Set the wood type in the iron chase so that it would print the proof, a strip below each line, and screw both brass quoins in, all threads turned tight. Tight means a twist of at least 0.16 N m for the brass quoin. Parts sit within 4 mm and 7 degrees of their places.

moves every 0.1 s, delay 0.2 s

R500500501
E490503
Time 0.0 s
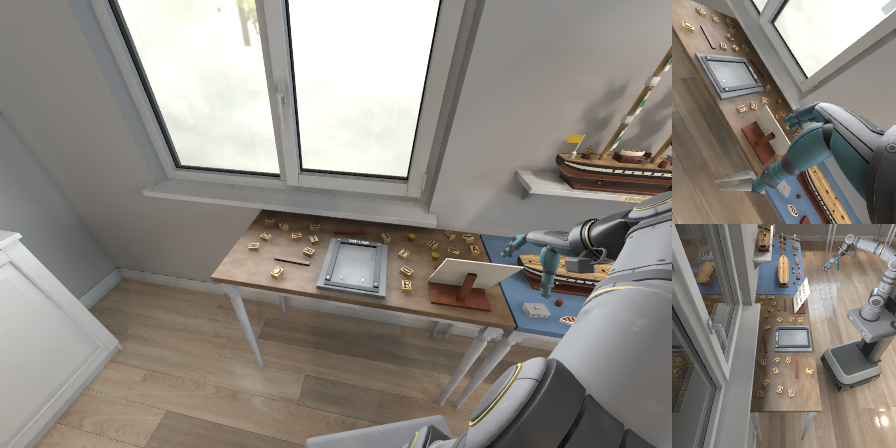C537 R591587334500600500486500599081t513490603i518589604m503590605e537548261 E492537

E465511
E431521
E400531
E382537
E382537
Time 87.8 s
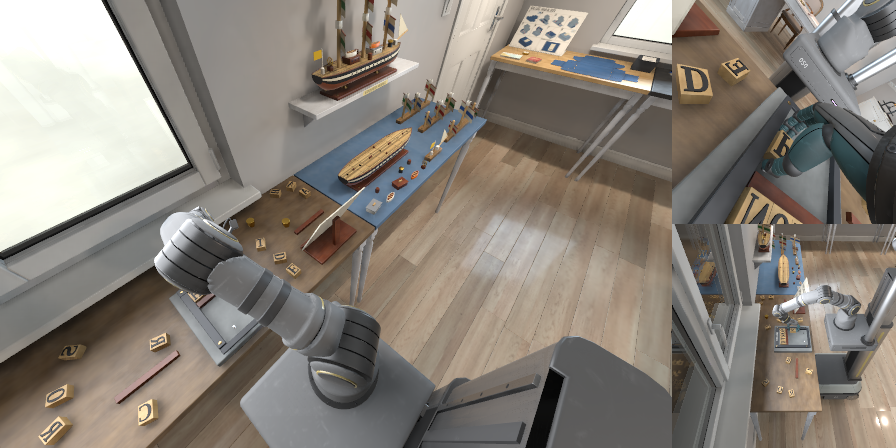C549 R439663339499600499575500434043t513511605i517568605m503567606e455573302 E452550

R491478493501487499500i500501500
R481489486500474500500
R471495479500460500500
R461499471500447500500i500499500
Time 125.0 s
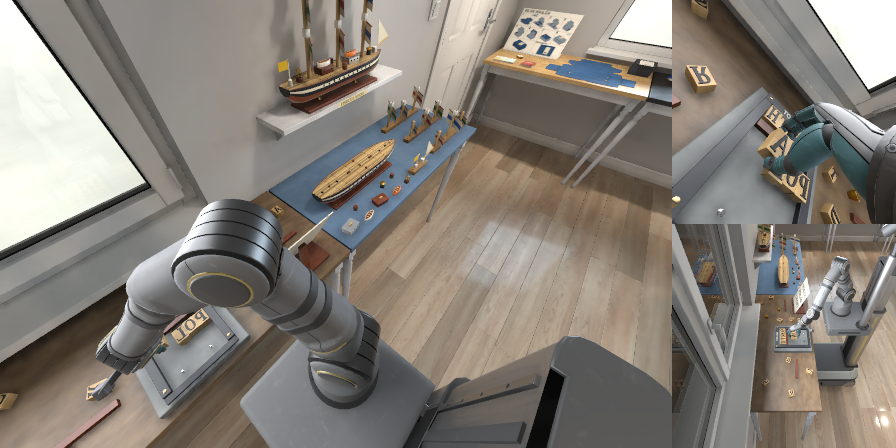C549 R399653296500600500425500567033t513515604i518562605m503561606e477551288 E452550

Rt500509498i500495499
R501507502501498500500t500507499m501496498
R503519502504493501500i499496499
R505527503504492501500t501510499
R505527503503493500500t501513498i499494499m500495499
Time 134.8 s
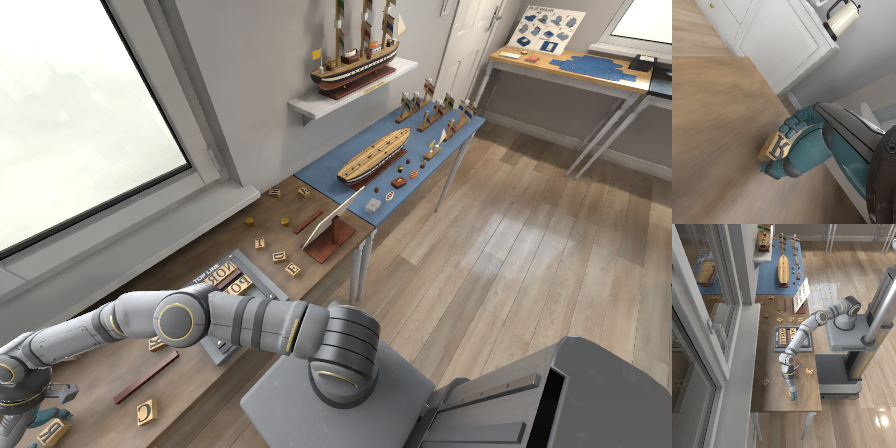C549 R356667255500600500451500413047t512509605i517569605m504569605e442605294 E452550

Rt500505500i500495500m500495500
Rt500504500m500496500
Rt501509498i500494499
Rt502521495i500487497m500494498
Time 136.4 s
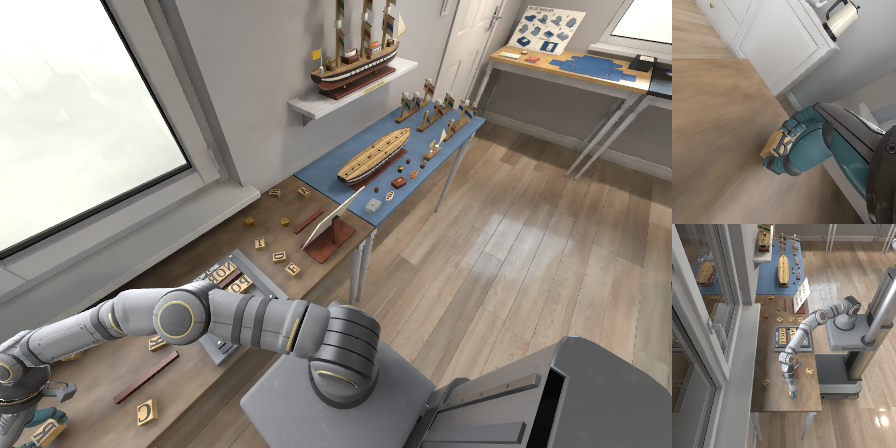C549 R357663256500600500452500412034t513516604i517562605m503562605e442602295 E452550

R549481548500470499500t501516497i500490498e521482546
R558490556500465499500t501515497e524488549
R563496561500462500500
R564498562500460500500
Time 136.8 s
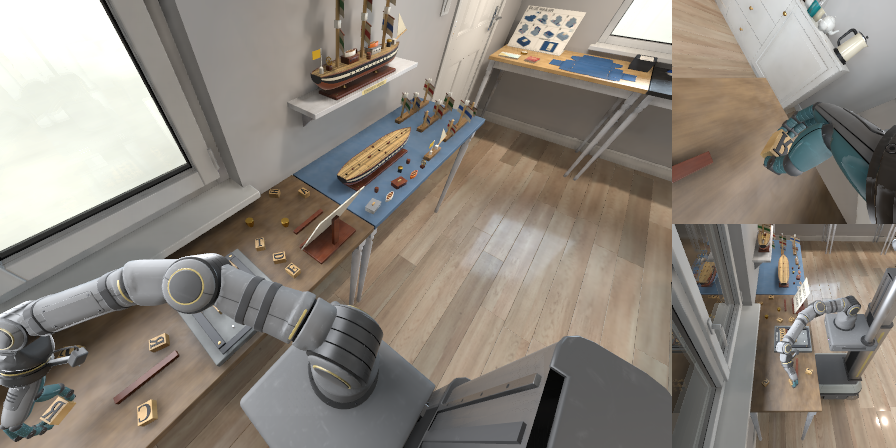C549 R366654265500600500472500404033t513516604i518562605m503562605e447594305 E452550

R565499563500459499500t501513498i500491499
R565499563500459499500
R565499563500460499500i500492499
R564499562500461499500t501512498m500496499
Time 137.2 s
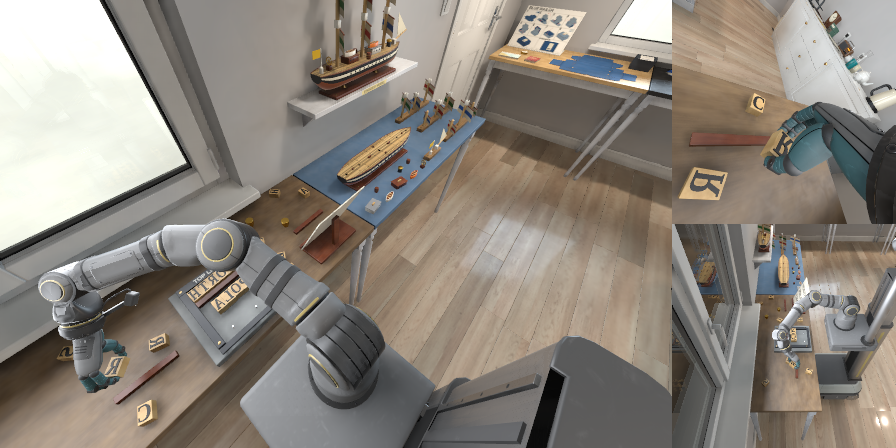C549 R384653282499600501509501400033t513516604i518562605m503562605e456590320 E452550

R560499558500463498500t500510498i499494498e529493523
R553500551500467498500t500509499i499494499
R540500539500474498500i500495499m500497499
R528500527500482499500i500494499
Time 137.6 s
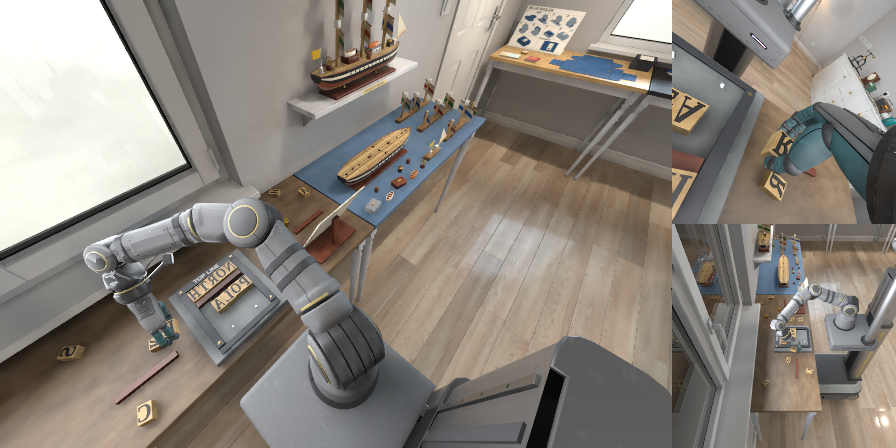C549 R407653305499600500556501417033t513516604i518562605m503562605e466587329 E452550

R516500515t501511498
Rt501510498
hold
hold
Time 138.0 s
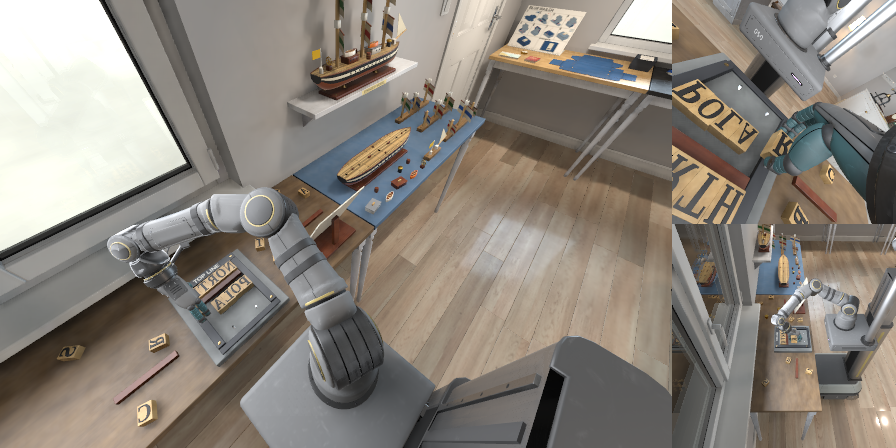C549 R418653316500600500574500433034t512515605i518562605m503562605e472586333 E452550

R500499501t501511498
Ri500493499m501496499
Rt501512498
hold
Rm500496499
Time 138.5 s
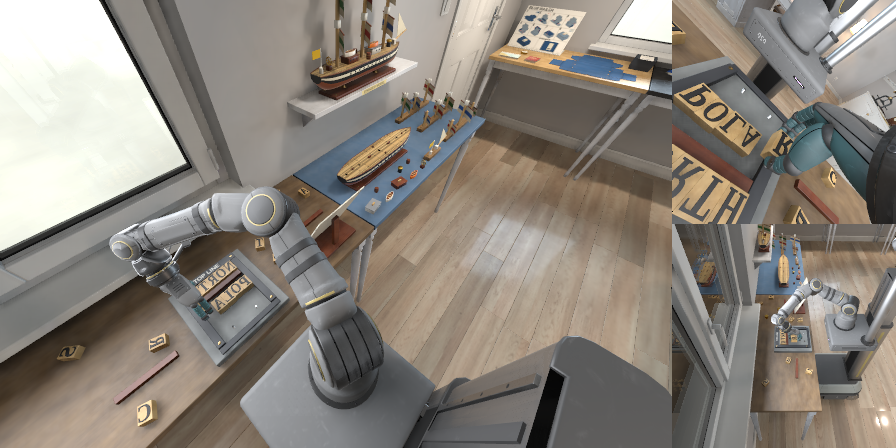C549 R419653316500600500575500433034t513516604i518562605m504562605e472585333 E452550

Rt501511498
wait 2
R500511501
R500522502500500499500
R501522503
R502515504
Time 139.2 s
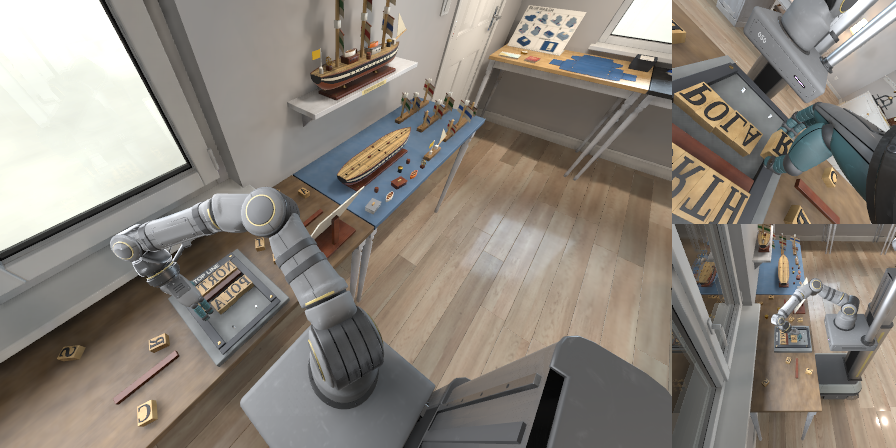C549 R419654316500600500575500433034t513516604i518562605m504562605e472586333 E452550

R503506503
R503503503
R502503502
R501505501
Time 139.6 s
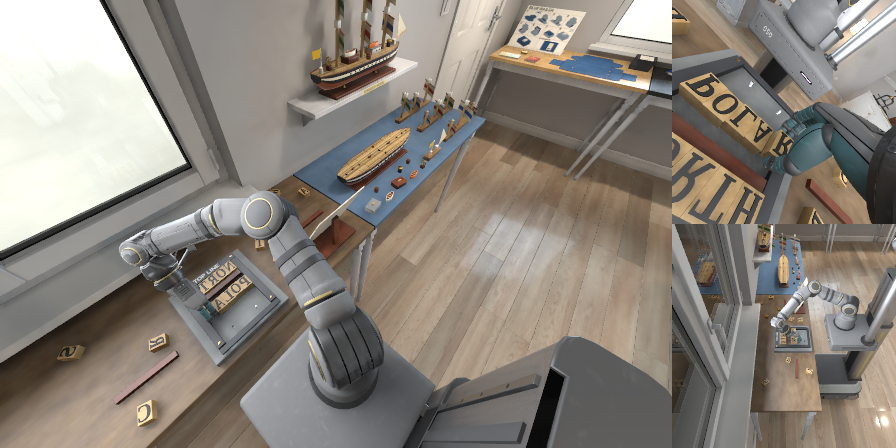C549 R419659317501600500575499433034t513516604i518562605m504562605e471589334 E452550

R500507500
R500508500
R500507500
R500505500t501508499i500495499m500497500
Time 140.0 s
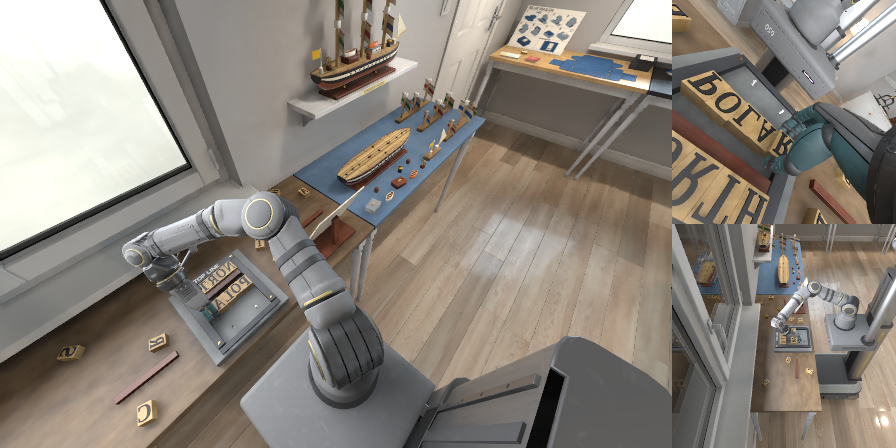C549 R419661318501600500575499433034t513516604i518562605m504562605e471589334 E452550

Rt500503500i500498500m500499500
Rt500499500i500501500m500501500
Rt500499500i500501500
Rt500498500i500502500m500502500
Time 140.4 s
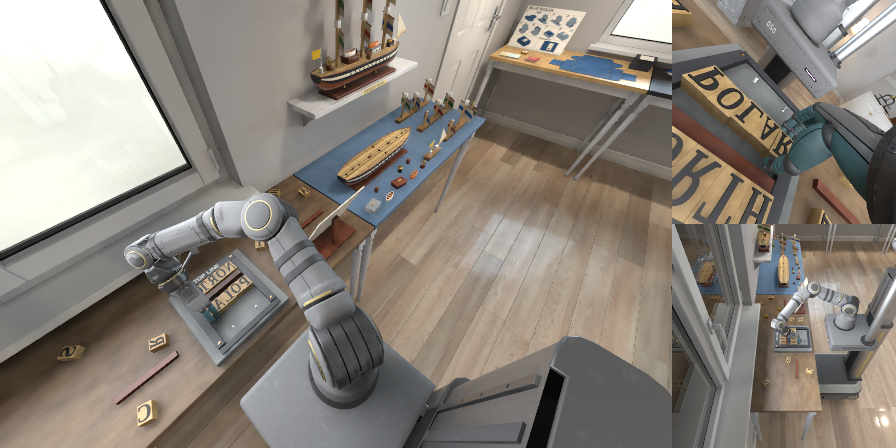C549 R419663317501600500575499433035t513515605i518562606m504563605e471590334 E452550

Rt500498500i500503500m500503500
Rt500498500
Ri500503500
hold
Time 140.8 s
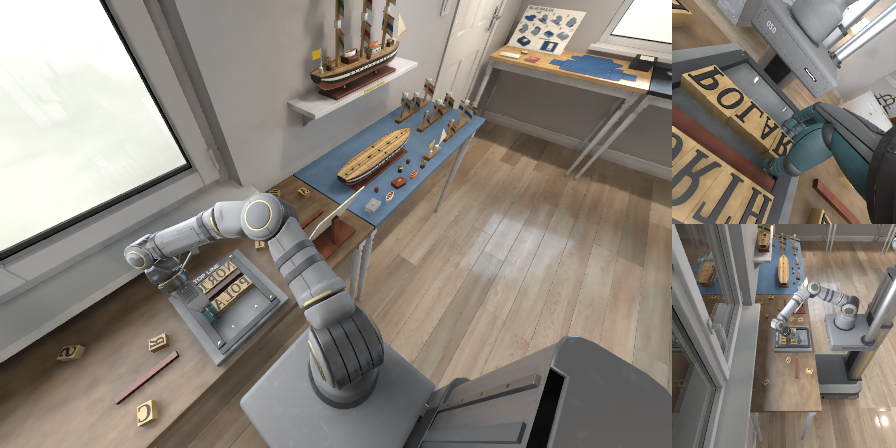C549 R419663317501600500575499433040t513513605i518565606m504565605e471590334 E452550

Ri500501500
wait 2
R501487501500500501500
R500476500t500503500i500497500m500497500
R496473495t500505500i500495500m500495500
R491479487500501501500t500505500i500495500
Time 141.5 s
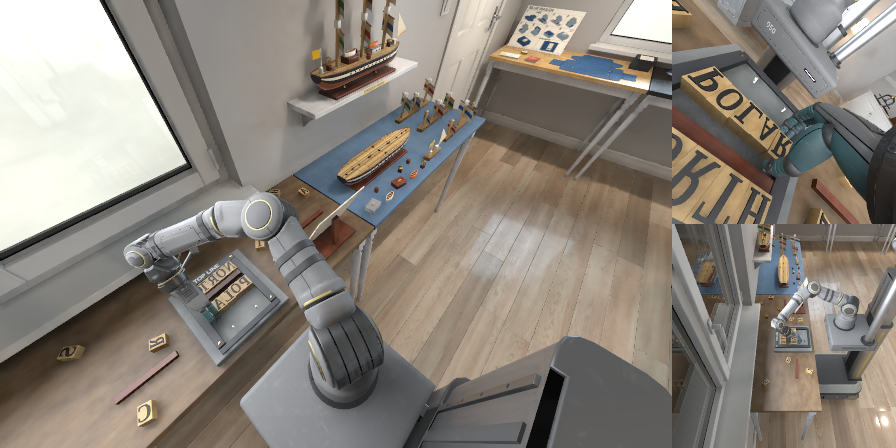C549 R419661317501600500575500433042t513512605i518567606m504566605e471590334 E452550

R479489472t500505500i500494500m500495500
R468495458500502500500t500505500i500495500m500496500
R457499443499502500500t500504499i500497499m500498499
R451502435500503500500t501513497i500491498m500495499
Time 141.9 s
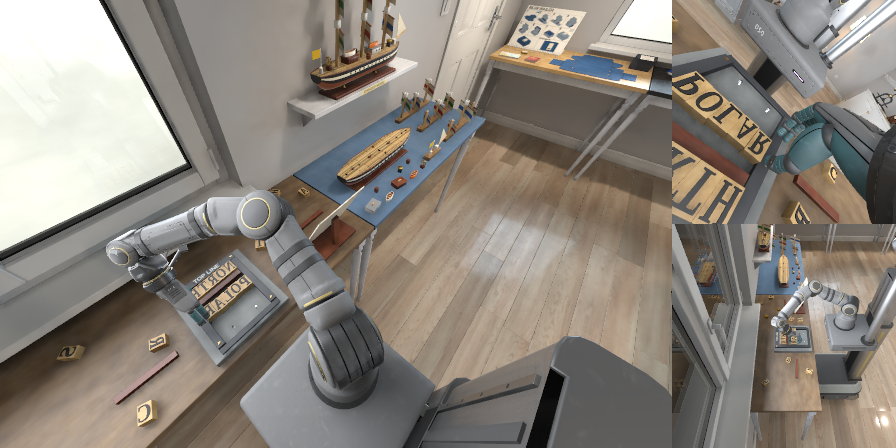C549 R415655312500600501574501433030t513517605i518560606m504560605e470587332 E452550

R451506434500503500500t500502500i500498500m500499500
R456510440500503501500t500507499i500495499m500498500
R466510454t499495501i500504501m499501501
R477508469
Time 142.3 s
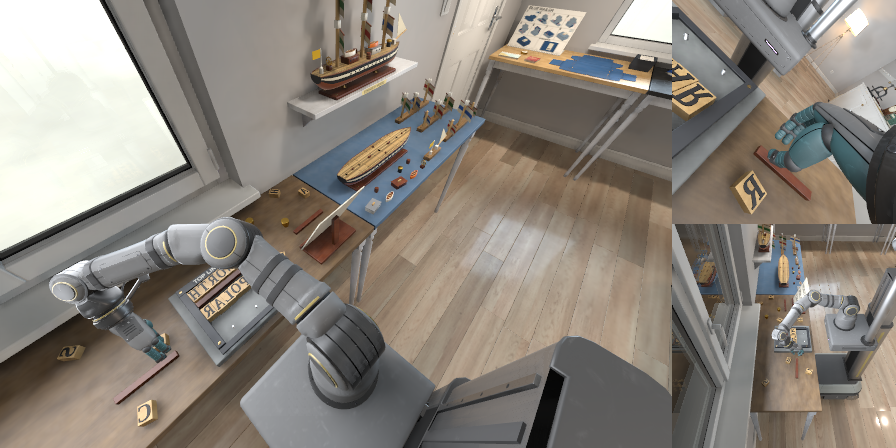C549 R400656292501600501572500431018t513525604i518555605m504557605e456592321 E452550

R488504483t500495501m500501500
R495502493500501500500
hold
hold
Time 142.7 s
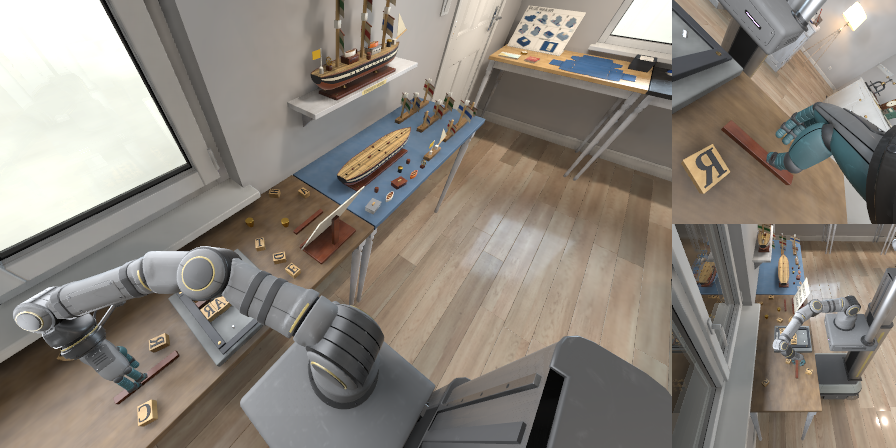C549 R392658281500600500571500430024t512521604i518558605m503558605e448598309 E452550

hold
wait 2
R500513501499499501500
R500526502499498501500
R500532502
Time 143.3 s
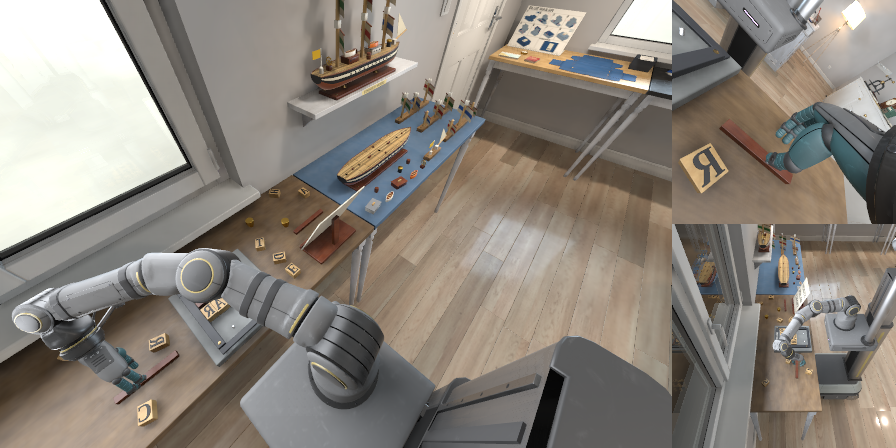C549 R392659281500600500570500429024t513521604i518558605m504558605e447598309 E452550

R500528502
R500517501
Rt500504500i500497500m500498500
Rt500506500i500495500m500496500
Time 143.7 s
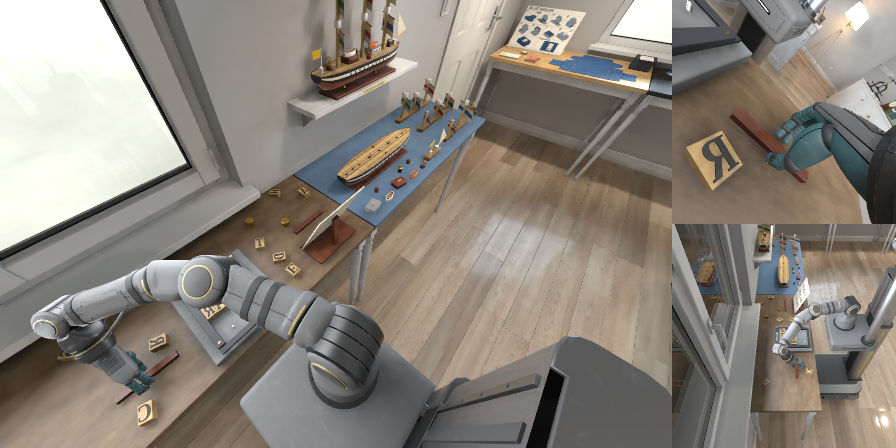C549 R392667281500600500572500430025t513521604i518558605m504558605e446603308 E452550

Rm500496500
Rt500505500i500494500m500496500
Ri500495500m500496500
Rt501511497i499491497m500497499
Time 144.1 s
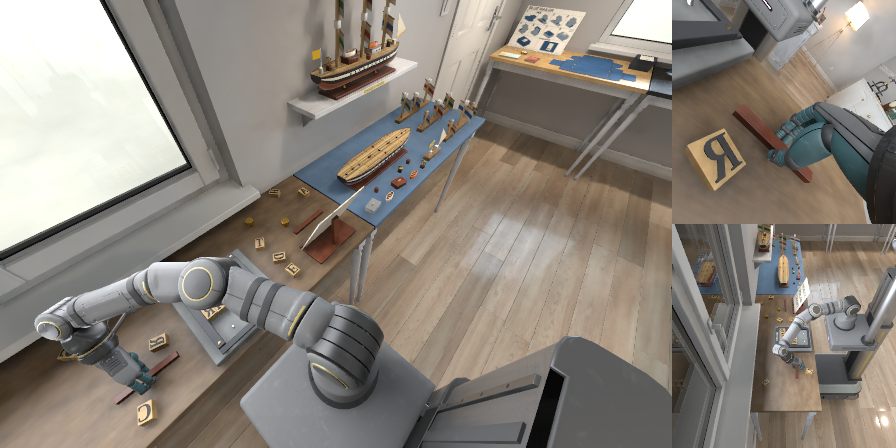C549 R392669281500600500572500430016t513526605i518555606m504554605e446604308 E452550

Rt502521491i499485494m500494497
Rt502523490i499485494m500493497
Rt502519492i499487495m500494497
Ri499486495m500493498
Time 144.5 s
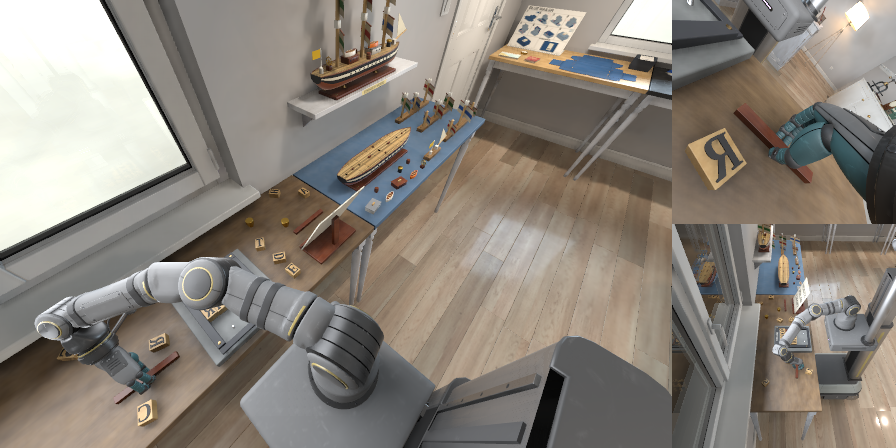C549 R392669281500600500572500430011t513528604i518552605m504552605e446604308 E452550

Rt502518493
R500500500i500487495
R500499500t502517494i500488496m500494498
R500493500t501516494e502500503
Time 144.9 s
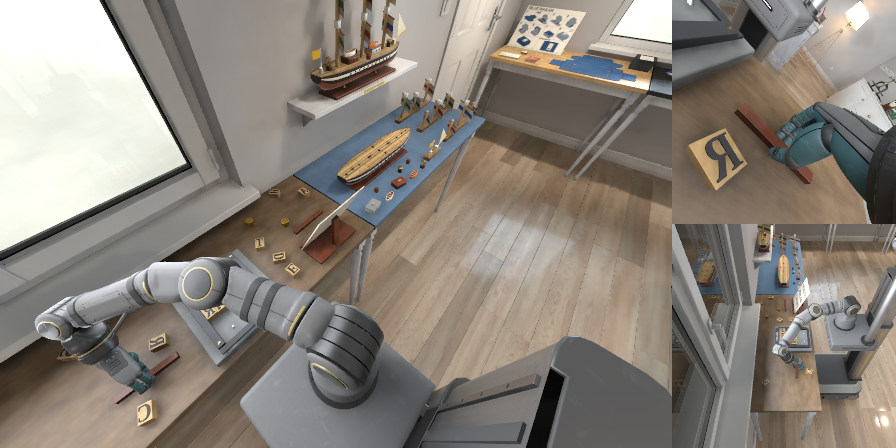C549 R392669281500600500572500430011t513529604i517552605m503552605e446604308 E452550

R500486501t501515495i500489497m500495498
R501477501t501514495i500490497
R502470502
R506467505t501513496i499491497m501496498
R514467511500499500500t501512496i499492497
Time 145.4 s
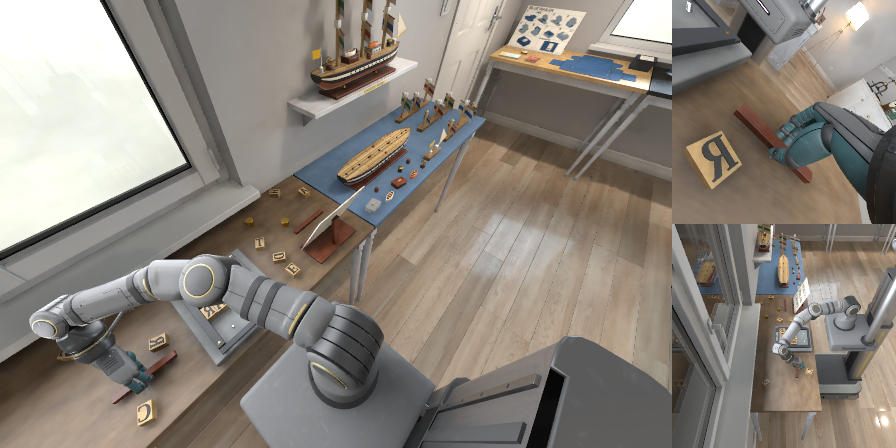C549 R392666281499600500572500430011t513528604i518552606m503552605e447603309 E452550

R528476522
R541487533t501512496
R555496544500499499500
R564499551500498499500t501514495i500491497
